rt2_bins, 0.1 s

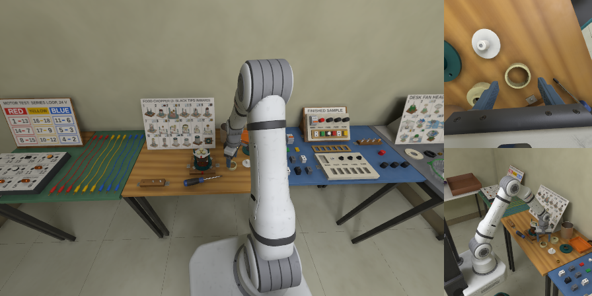R 540 -37 57, 0 1 -100, -78 63 0, 72. Base. Camera 3 133 710, 69 -15 -71, -21 -98 0

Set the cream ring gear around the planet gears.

0 128 128 123 126 128 125 88 128 128 128
